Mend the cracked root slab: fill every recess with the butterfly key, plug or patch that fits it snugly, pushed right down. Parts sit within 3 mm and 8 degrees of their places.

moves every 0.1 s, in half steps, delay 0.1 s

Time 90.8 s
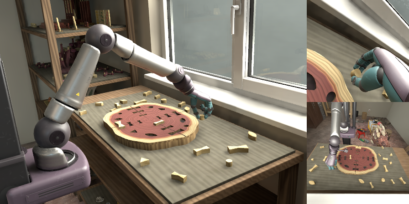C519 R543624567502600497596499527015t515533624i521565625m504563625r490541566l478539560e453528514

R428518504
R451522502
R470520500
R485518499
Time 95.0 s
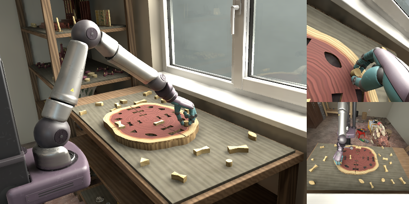C519 R529631567501600504598498520016t515535624i521566626m504564627r490541566l478539560e444525517

R499506497i499490497m499495498
R498510499i499488496m499494496
R499512497
R499512497
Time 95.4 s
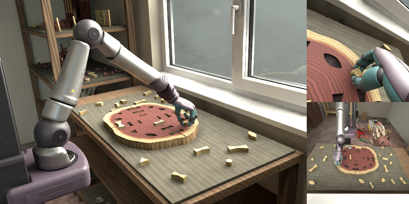C519 R529631567499600508598499519015t514534624i521564625m503562626r490541566l478539560e445525517

hold
R499508497i500500501m501502502
Ri499499501m502503502
Rm503504503
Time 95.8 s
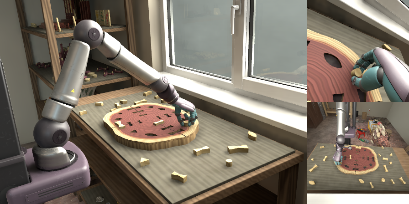C519 R529632567499600508598499519014t514533624i521565626m503561625r490541566l478539560e445525517

Ri499496500m503505503
Ri499495498m502505503
R498506499t500504499i500497499m500502501
R498502499t499500500i500500499m499500500
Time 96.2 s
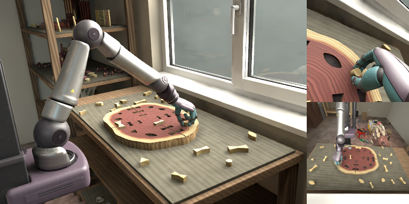C519 R529632567500600508598499519015t515533624i521565627m506562625r490541566l478539560e445525517

R498500499t500498500i500502500m499502500
R499498497t500496500i500504500m499504500
R499488497t501489500i500509500m500511500
R499468497t501483500i501513499m501517500
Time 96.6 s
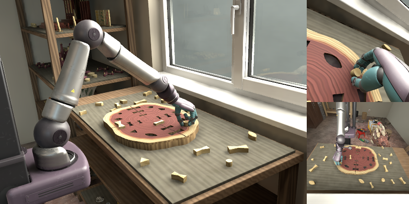C519 R529632567499600508598499519021t514530624i521568626m505564625r490541566l478539560e445525517

R492458493494500498500t501488500i502508499m501512500
R478460486486500497500t500495500i502502500m501504501
R467476480478500496500
R465492479477500498500i501498500m501498500
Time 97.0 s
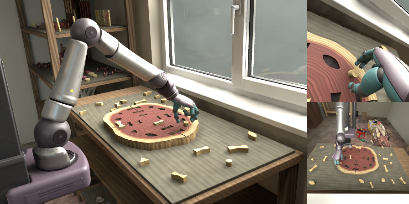C519 R527626566500600503598499519046t515517624i523578626m506578625r490541566l478539560e440522515

R474502482482500498500
R485508488
R494514494
R497522497498500499500e509506510
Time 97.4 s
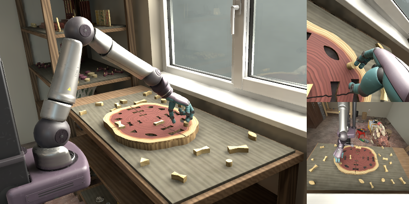C519 R523626563501600494598500519044t515517624i524576625m507576625r490541566l478539560e438522517

R499532497
R497544497
R497548497i501502501
R494546498
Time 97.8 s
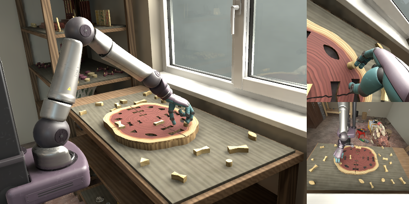C519 R524628563504600495598497518043t515517624i522574624m507576625r490541566l478539560e438523519

Ri502502502
Ri504498501
R491518507i504493500
Ri501497500
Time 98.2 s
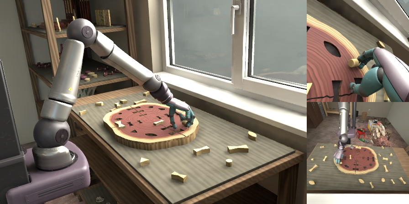C519 R523632563503600494598498519044t511518624i523579626m507576625r490541566l478539560e439524520

R496510499t506498501
R496498499t507498501
R496484499t508497501i499500499
R498472499
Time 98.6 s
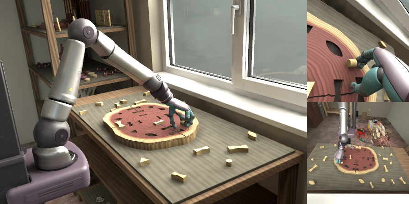C519 R523632563501600493598500519042t512519624i525576626m507576625r490541566l478539560e440524519

R498464499t502498501
R499468497t498500500
R499476497t497501500
R501486498
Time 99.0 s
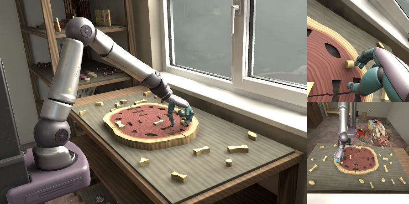C519 R523628563501600493598500519045t517516625i524576625m507576625r490541566l478539560e438522517

hold
hold
hold
R501498498502498501500t500503500i500497500m500497500
R500498500504494501500t500510498i500496500m500496499r500500499l501500499
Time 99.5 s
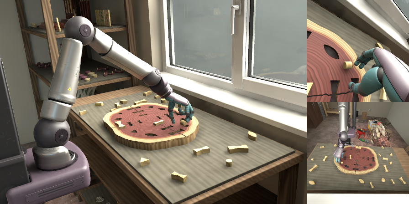C519 R523626563502600493598500519044t515517625i524576625m507576625r490541566l478539560e438522516

R502498501506486500500t500502500i500498500m500498500l501500500
R503498503510480501500t501512498i499495500m499494499r500500498l500500499
R504498506513470505500t500497501i500500501m500500501r500499500l500501500
R508498507517464506500l500500501
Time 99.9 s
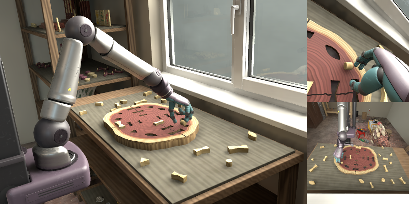C519 R523626564501600496597500525033t515524624i523572625m506572625r490541565l479539559e439521514

R510498508519460507500r500500501l500500501
R512498508521458507500i500501500
R511498510520458509500
R511496510519458511500
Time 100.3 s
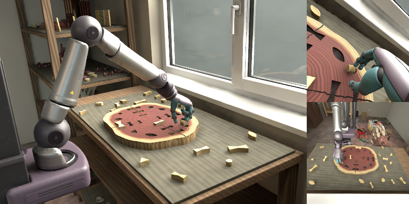C519 R524626566497600505589501545037t515521625i524573626m507573625r490540566l479539560e448522503

R511496510518460510500
R512496508518462510500
R510496508514468509500
R509496505512474508500
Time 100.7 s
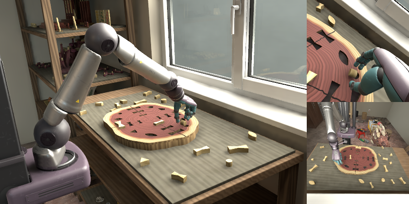C519 R526626568489599513577501564037t515521625i524573626m507573625r490540566l479539560e462528486

R505492504508482507500
R501492503505488504500
R499504502
R497520501
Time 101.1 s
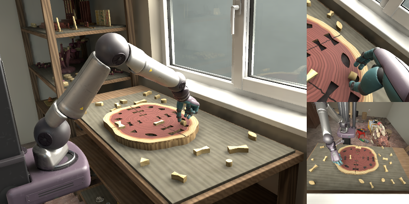C519 R527625569483597516568500573037t515521625i524573626m507573625r490540566l479539560e470534478

R498530499
R498532499
R499524497
R498516499
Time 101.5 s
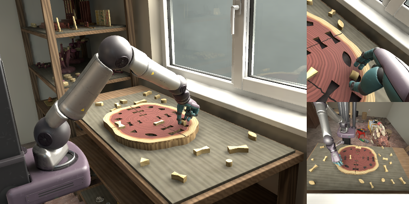C519 R527630569482597516568500574037t515521625i524573626m507573625r490540566l479539560e472536478

hold
hold
Rm500501500
hold
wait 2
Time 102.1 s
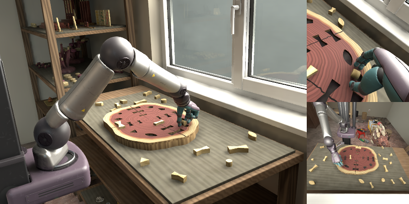C519 R527631569483597516568500574037t515521625i524573626m507573625r490540566l479539560e473537478

Rt500506500i500494500m500496501
Rm500496501
R499500497t500506500i500493500m500495500
Rt500505500i500493500m500494500
Rt500505500i500493500m500494500
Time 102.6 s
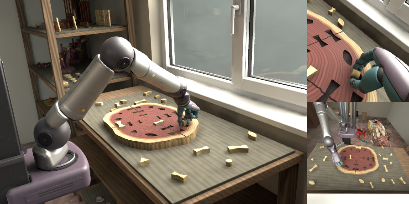C519 R527631569483597516568500574023t515528625i524565626m507568626r490540566l479539560e473537478

Rt500505500i500493500m500494500
Rt500500499i500498499m500494499
Rt500503499i500496499m500498499
Rt501509498i499495499m499498499r500500499l500500499
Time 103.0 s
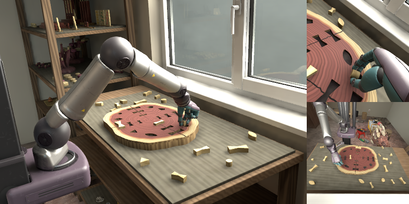C519 R527631569483597516568500574019t515528625i524562626m507563626r490540566l479539560e473537478

Rt501516496i499493498m499496498r500500497l501500497
Rt501518495i498491497m499494498
Rr500500497l501501497
Rt502516495r500500497l501500497
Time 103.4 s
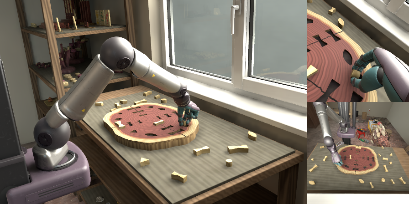C519 R527631569483597516568500574017t514530624i524561626m506563625r490540563l479539557e473537478

Rr500500497l500500498
Rr500500497l500500498
hold
Rr500501497l500501498
R500492500
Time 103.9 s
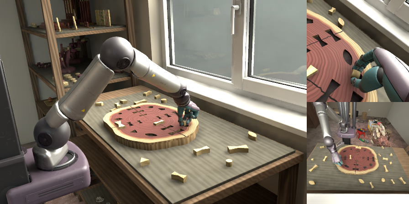C519 R527631569483597516568500574017t514530624i524561626m506563625r491540559l479540554e473537478

R500480500
R501466498r499501499l500501498
R501456496497500497500t502513496r499501499
R505458491493500491500t502511497i499492497m500496498
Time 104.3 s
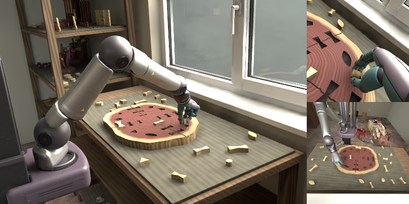C519 R527628569483597516568500574017t514530624i524561626m506563625r490541557l478541552e472536478

R513464488488498485500r500501499
R519478481480498480500i499493498
R526488475473500474500t502512497m500496499r500501499
R531494473469500468500
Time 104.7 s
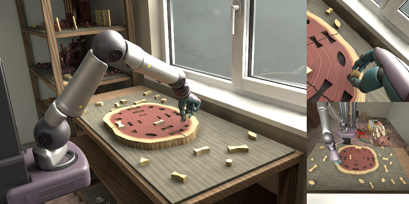C519 R530623566493600506567500574017t515529624i524561626m506563625r490542556l478541551e466530482

R533498472468500465500
R534498470468500463500
R534498470468500463500
R535498468467500463500
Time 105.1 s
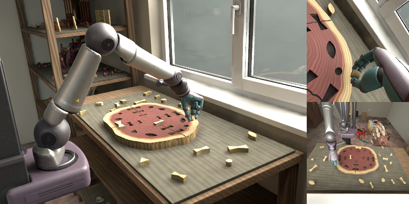C519 R536623562510599491567500574017t515530624i524561626m506563625r490543556l478541551e460527490

R535498468466500465500t502513496i499492497m500495498
R535500468466500465500t502512497m500496498
R534500470467500463500t502513497m500495498
R534506470468500463500t503515496i498491497e456510601
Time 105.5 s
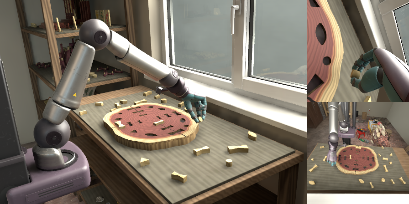C519 R544623555532590471567500574017t515529624i524561626m506563625r490543556l478541551e451524507

R532512471470500466500t503517495m500494498e455522614
R529524472472500471500
R525538477477500475500
R518554479481500483500t502516496m499494498
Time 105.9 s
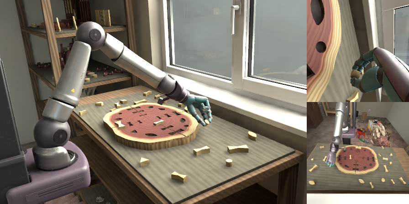C519 R549626551545579459567500574017t515530624i524561626m507563625r490543556l478541551e446527520

R511556487488500487500e426630690
R507548492493500491500e434636663
R505536498496500492500e450616618
R503524499t502512497i499492498m500496499e473580569
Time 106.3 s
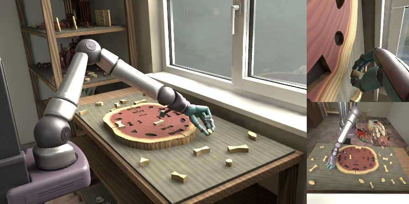C519 R551636549550573454567501574017t515530625i524561626m506563625r490543556l478541551e436544548

R501520496i499493498e489550538
R501516496e496532522
R501510498e498520512
R501506498e500512506
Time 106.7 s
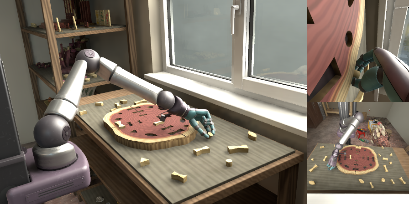C519 R551639549551572453567500574017t515530625i524561626m506563626r490543556l478541551e432555557

Re501504503
hold
hold
Rt502514496i499492498m500495498
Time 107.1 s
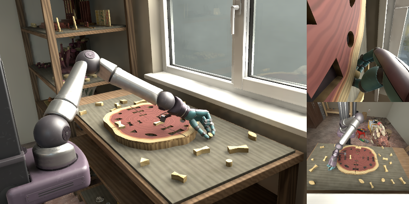C519 R551639549551572453567500574017t515529625i524561626m506563626r490543556l478541551e432556558

Rt502515496
Rt502514496
Rt501506499i499497499m500498499
Rt500499500i500501500m500501500
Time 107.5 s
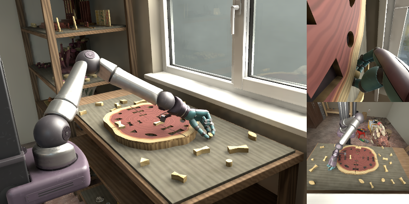C519 R551639549551572453567500574017t515529625i524561626m507563625r490543556l478541551e432556558

Rt500497500i500503500m500503500
Rt500496500i500506500m500505500
Rt501491499i500515500m500510500r500500503l500500502
Rt501493499i500516499m500508500r500499504l500499503
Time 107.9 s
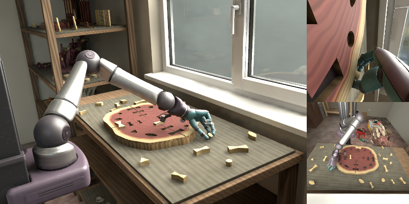C519 R551639549551572453567500574025t515525625i523563625m507567625r490543556l478541551e432556558

Rt500496499i500514499r500498507l501498506
hold
Rt500501500r500500503l500500503
Ri500500501r500500502l500500502
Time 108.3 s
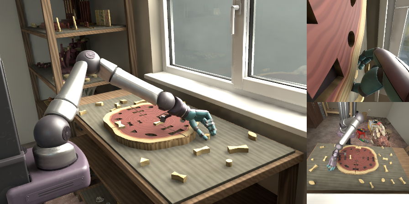C519 R551640549551572453567500574042t515520624i523580624m507574625r490541563l479539557e432556558

Ri500495501r500500502l500500502
Ri500494501
Ri501494500r500500502
Ri501496500
R499496496507500509500i501497500
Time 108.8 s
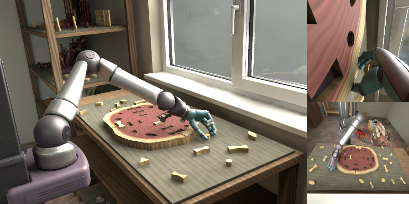C519 R551639549551572453567500574039t515520624i523575626m507574625r490541565l478539559e432556558

R500488494517500519500
R502474494525500526500i500498500e570392387
R504466495529498527500
R503464497530498530500i500501500
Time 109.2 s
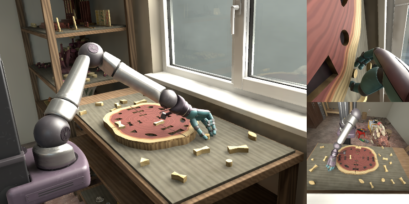C519 R551639549545579458568501574037t515520624i524572626m507574625r490541566l478539559e439545548

R503470492529500532500
R503472492529500532500
R503472491529502532500
R505470491529500532500
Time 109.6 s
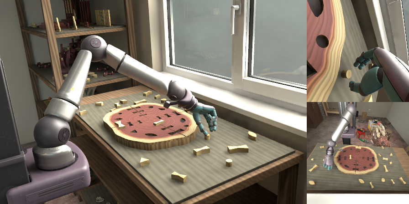C519 R552633549529592474567500574038t515520624i524573626m507574625r490541566l478539559e445540540

R505472491529500532500
R503478492523500525500
R501486496516500516500
R499492497
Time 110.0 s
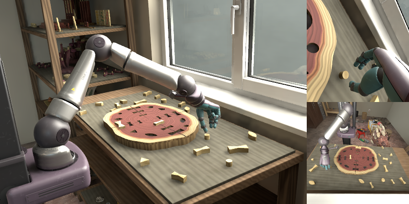C519 R552630549514598487567500574038t515520624i524573626m507574625r490541566l478539559e449539537

hold
hold
hold
R499502497502500501500i500498500m500499500
R496504499503502503500t500505499i499496499m499497499r500500499
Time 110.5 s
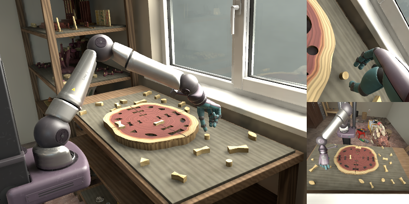C519 R552629549511599490567500574038t515520624i524573626m507574625r490541566l478539559e451539536

R494508498507502509500t500503500i500498500m500497500r500499500
R492510499511504512500t500504500i500498500m500498500r500500499
R492512499514504514500t500500501i500501500r500499500
R491512501514504514500r500500501
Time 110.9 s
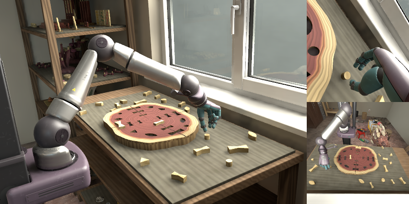C519 R551630549507599493568500573032t515524624i524570625m506571625r490540566l478539559e452540535

R492510499511504510500i500501500r500500501
R494506500506502506500
R496504499
R499502497501500503500
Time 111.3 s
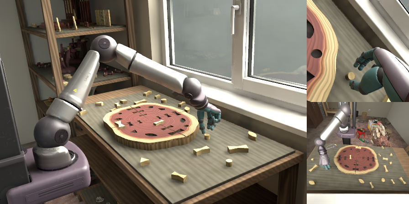C519 R549632549501600499570500572032t515523625i524571625m506571625r490540567l478539559e454540534

R499500497
hold
hold
R499508497
R501520498
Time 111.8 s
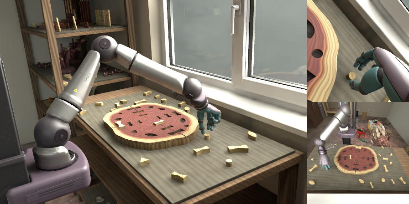C519 R549633549500600500570500572032t515523625i524571625m506571625r490540567l478539559e455540534

R501530498
R501532498
R499526497
R499518497
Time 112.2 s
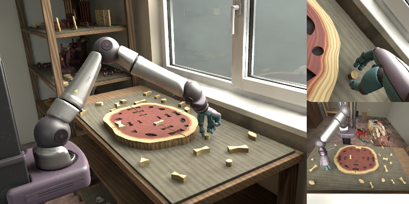C519 R549637549500600500570500572032t515523625i524571625m506571625r490540567l478539559e456542534

hold
hold
hold
hold
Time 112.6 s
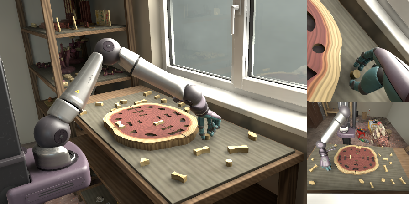C519 R549639549500600500570500572032t515523625i524571625m506571625r490540567l478539559e457543534

Rt501511500i497492500m498491500
hold
hold
Rm499498500
Rt500505499i500497500m499498500
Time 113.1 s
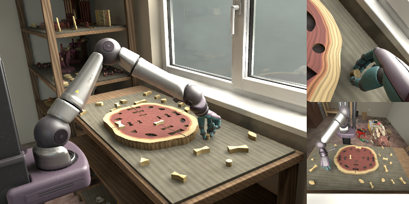C519 R549639549500600500570500572017t516531625i521565626m504563626r490540567l478539559e457543534

Rt500508498i500496499m499497499
Rt500509497i500495499m499496499
Rt500511496i500495498m500496498
Rt500511496i500494498m501496498
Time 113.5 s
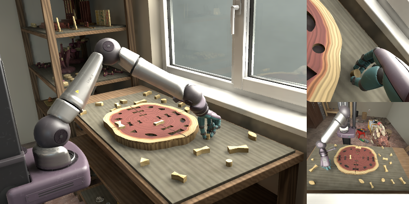C519 R549639549500600500570500572015t516533625i521564626m503562626r490540567l478539559e457543534

Rt500512496i500493497m502497498
hold
hold
hold
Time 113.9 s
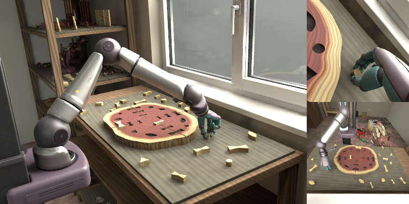C519 R549639549500600500570500572015t515534624i522564625m504563625r490540567l478539559e457543534

R498474499
R498450499
R492426504501504498500
R487420508501508498500
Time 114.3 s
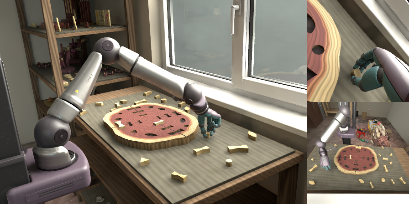C519 R549636549500600500570500572015t515534624i522564625m504563625r490540567l478539559e456542534

R474432518501514498500
R462450529500520500500
R447472543500528500500
R436486556501536498500
